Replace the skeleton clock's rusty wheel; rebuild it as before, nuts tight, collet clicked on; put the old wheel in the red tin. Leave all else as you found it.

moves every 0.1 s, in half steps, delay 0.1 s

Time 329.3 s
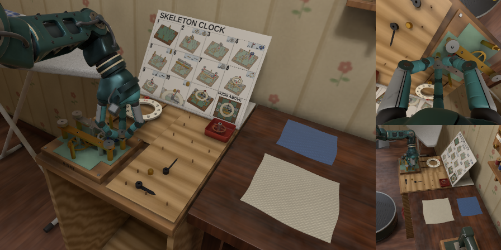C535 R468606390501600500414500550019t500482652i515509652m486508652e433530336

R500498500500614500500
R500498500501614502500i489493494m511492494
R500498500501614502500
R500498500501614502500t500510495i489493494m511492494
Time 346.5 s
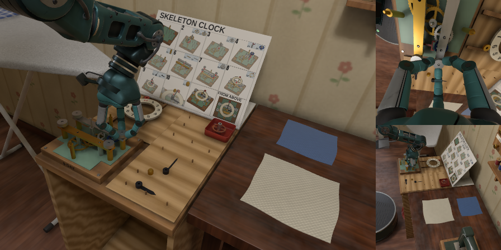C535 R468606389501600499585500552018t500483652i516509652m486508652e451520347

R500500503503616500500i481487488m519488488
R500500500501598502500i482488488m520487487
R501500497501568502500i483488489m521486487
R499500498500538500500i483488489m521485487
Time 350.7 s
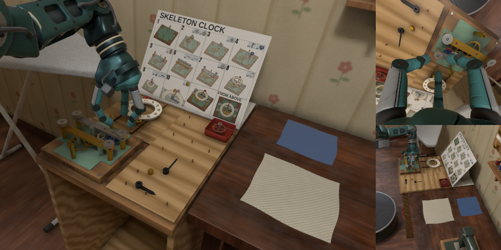C535 R468594392500600500413500549050t500466653i528516653m472516653e434529338

R511468585500430500500t500482500i517510500m484510500
R512474594500418500500t500482500i517510500m483510500
R512474591500414500500t500482500i517510500m483510500
R512474587500412500500t500482499i516509499m483510499
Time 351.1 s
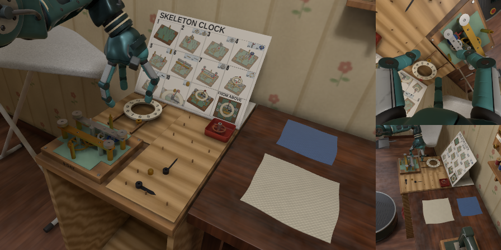C535 R470588406500600499400500509089t500447653i545526653m455526653e435526345

R511474585502412499500t500485499i513508499m486508499
R512476587503414500500
R512476591503416500500
R512476587503428500500i502501500
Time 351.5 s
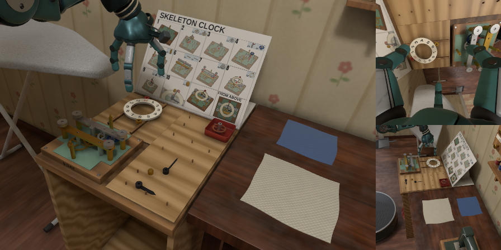C535 R473582426500600499418500443129t500427652i563536652m437537652e440518356

R510482574503446500500
R508498546503464500500
R502514520503480500500
R500514503501492502500
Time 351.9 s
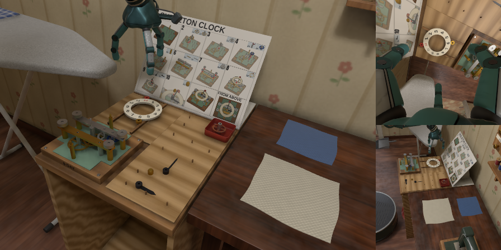C535 R475579439501600499442500419131t500426652i564537652m436537652e443512363

hold
hold
R500502500
hold
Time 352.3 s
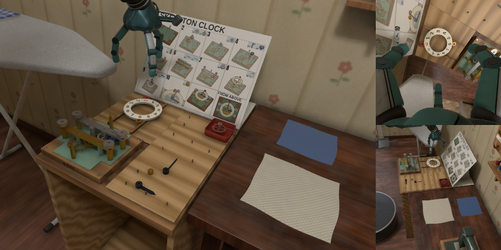C535 R474581439500600500445500417131t500426652i564537652m436537652e444511363

hold
hold
R500508500e499510498
R500522500e499524498
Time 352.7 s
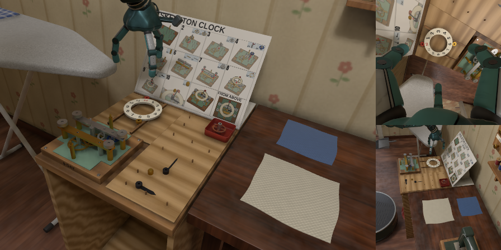C535 R475582440500600500445500417131t500426652i564537652m436537652e444511364

R500538500e499538498
R500548500e500544500
R500558500e501544502
R500556500e501544502
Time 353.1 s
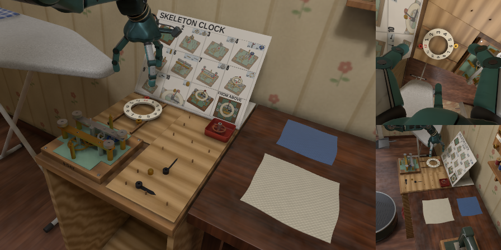C535 R474590440500600500445500417131t500426652i564537652m436537652e444518364

R500548500e500546500
R500542500e499546498
R500544500e500544500
R500546500e500544500
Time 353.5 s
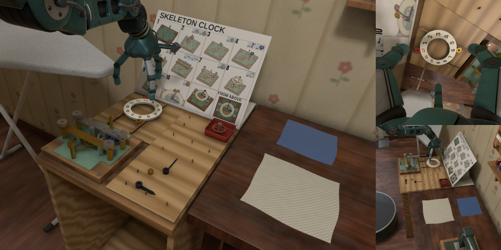C535 R474601440500600500445500417131t500426652i564537652m436537652e444529364

R500544500e499546498
R500536500e498548497
R500522500e499540496
Re499520498
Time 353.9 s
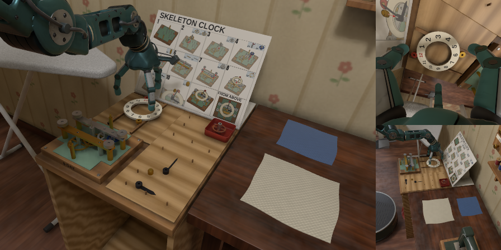C535 R474609440500600500445500417131t500426652i564537652m436537652e444536364

hold
hold
hold
hold
hold
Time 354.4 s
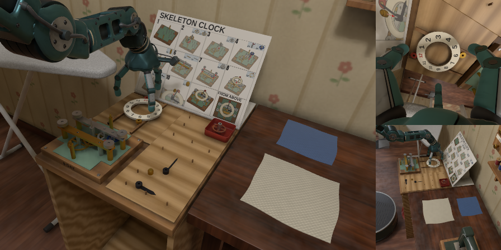C535 R474609440500600500445500417131t500426652i564537652m436537652e444539363

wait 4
R502512499
R503526500500498500500
R504540499
R503546500
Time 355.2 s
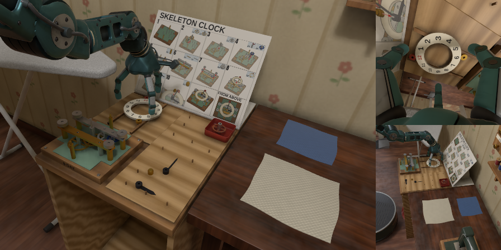C535 R475612440500600500445500416131t500426652i564537652m436537652e444538364

R502542499
R500528500
R500514500
hold
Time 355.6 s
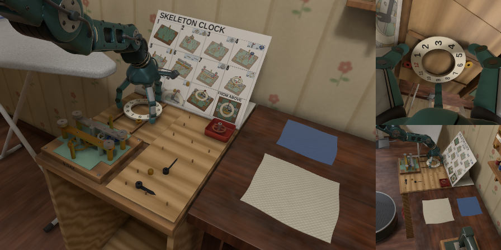C535 R475620439500600500445500416131t500426652i564537652m436537652e446533369

hold
hold
Rt500506500i495497500m505497500
hold
Ri495497500m505497500
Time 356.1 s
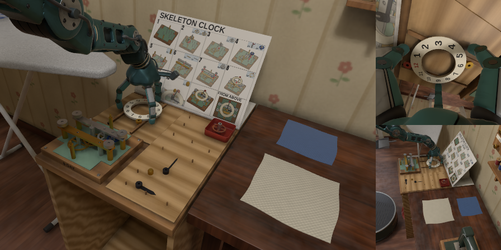C535 R475620440500600500445500416123t500430652i561535652m439535652e446532369

Rt500502500i495497500m505497500
Ri495497500m505497500
Rt500501500i495497500m505497500
Rt500503500i499500500m501500500
Rt500500501i498499501m503499501
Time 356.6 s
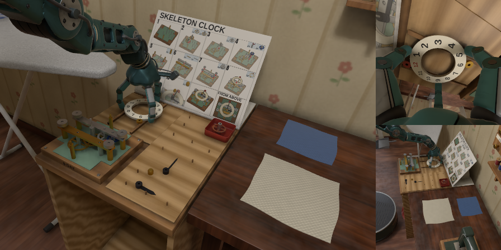C535 R475620440500600500445500416116t500432652i557533652m443533652e446532369

Rt500504501i493496501m508496501
Rt500507501i487493501m513492501
R500492500t500508501i487493501
R500478500
R497460495500504500500
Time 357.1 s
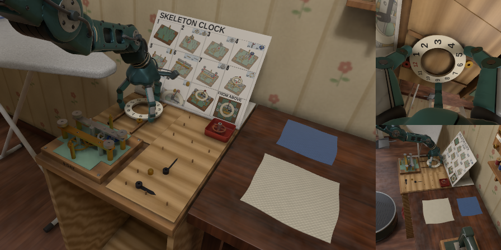C535 R475619440500600500445500416114t500433653i556532653m444532652e446533369

R489448481500506500500
R484442470500510500500
R475436454500514500500
R467432438500520500500
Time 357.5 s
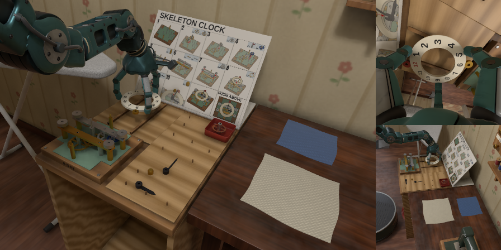C535 R472606434501600501440501420114t500433653i556532653m444532652e441545357

R455440422498524501500
R449452409498526501500
R446466401498528501500
R445474400498528501500
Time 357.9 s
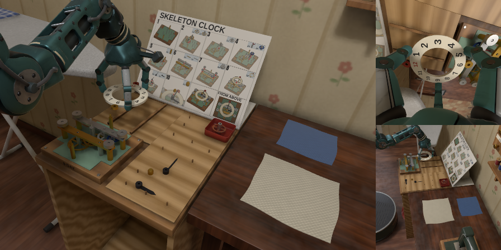C535 R462596416500600501426501432114t500433653i556532653m444532652e433555341

R445482400497526500500
R446488401497522500500
R455512417497518502500
R469540441497512502500
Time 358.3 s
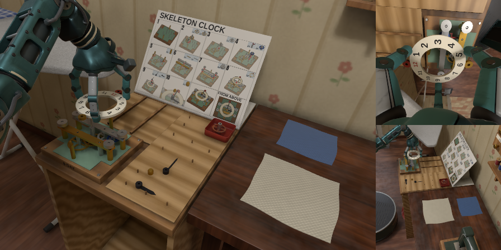C535 R452594397501600501417501445114t500433653i556532653m444532652e427561326

R484554470
R495548489
R499528498
R500512500
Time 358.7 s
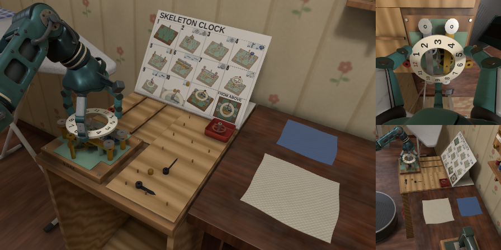C535 R449603393500600500415500447114t500433653i556532653m444532652e426562320

hold
hold
hold
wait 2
R497506500
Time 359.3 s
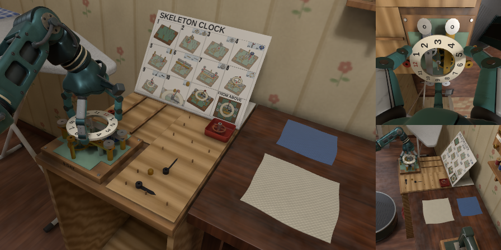C535 R449603393500600500415500447114t500433653i556532653m444532652e426562320

R496512501
R496516501
R497516500
hold
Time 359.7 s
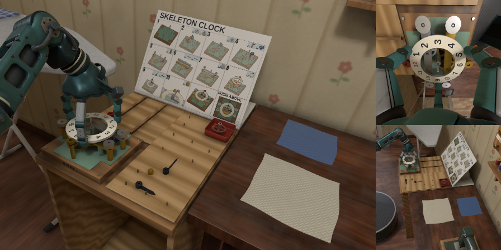C535 R449606393500600500415500447114t500433653i556532653m444532652e426562319

R500504500
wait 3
R500500500500498500500
hold
hold
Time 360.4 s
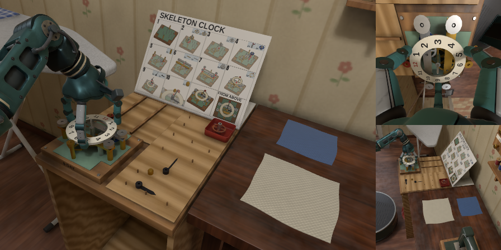C535 R449607393500600500416500446114t500433653i556532653m444532652e426562319

R500492500
R500484500i489493500m511492500
R500478500i489493500m511492500
R500480500i489493500m511492500
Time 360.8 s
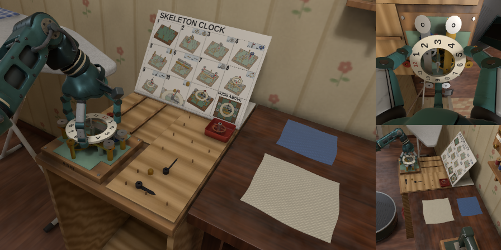C535 R449605393500600500416500446114t500433653i556532653m444532652e426562319

R500488500i489493501m511492501
Ri489493501m511492501
Ri489493501m511492501
Ri489492500m511492500
Ri489492500m511492500
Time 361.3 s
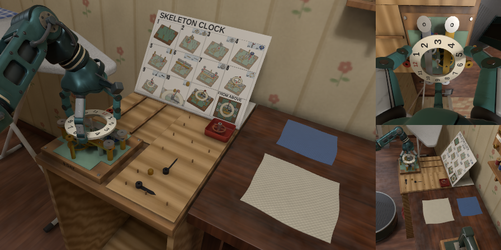C535 R449603393500600500416500446114t500433653i556532653m444532652e426562320

Ri489492500m511492500
Ri489492501m511492501
Ri489492501m511492501
Ri489492501m511492501
Ri489492500m511492500
Ri489492500m511491500
R500506500i489492500m511491500
R502516499i489492501m511492501
R502520499i489492501m511491501
R500518500i489492501m511491501
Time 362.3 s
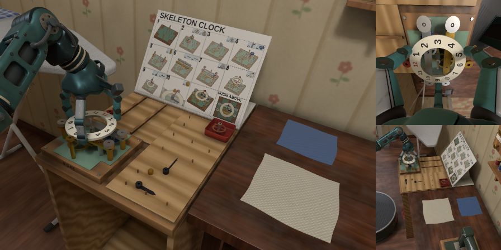C535 R449605393500600500416500446114t500433653i556532653m444532652e426562319

R500510500t500507500i489492500m511491500
R500504500i489492500m511491500
Ri489492500m511491500
R500500500i489492501m511491501
Ri489492501m511491501
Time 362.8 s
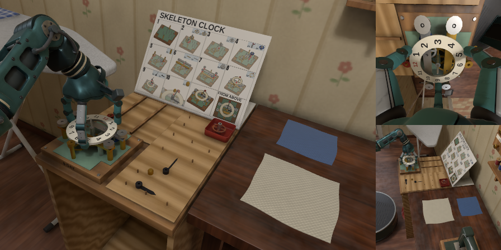C535 R449607393500600500416500446114t500433653i556532653m444532653e426562319

Ri489492501m511491501
Ri489492501m511491501
Ri489492500m511491500
Ri489492500m511491500
Ri489492500m511491500
Rt500506501i490492501m510491501
Rt500502502i494495502m507494502
Rt500496502i503500503m498500503
Rt500488500i511506501m490505501
Rt500485499i513507500m487507500
Ri514508498m487508499
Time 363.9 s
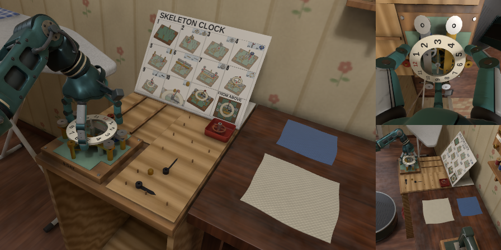C535 R449607393500600500416500446127t500425654i562536655m439535655e426562319

Rt500494499i509505498m490506498
hold
Rt500498499m498501499
R500498500t500505500i498499500m502499500
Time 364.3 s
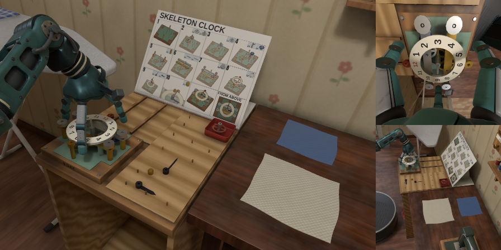C535 R449607393500600500416500446148t500416653i573542653m427542653e426562319

R500486500t500513500i493496500m507496500
R500470500i490494500m510494500
R500450500t500509500i491495500m509495500
R507438495t500505499i491495499m509495499
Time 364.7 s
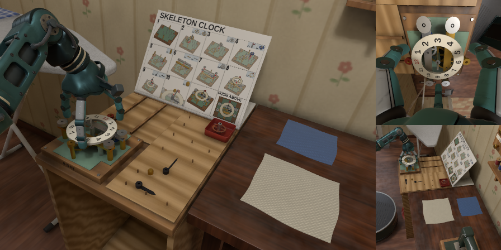C535 R449603393500600500416500446130t500428653i564537653m435537653e426562319

R527448476t500504500i491495500m509495500
R551468455500502500500t500504500i491495500m509495500
R569490438t500506500i490494500m510494500
R579502431500504500500t500507500i490494500m510494500
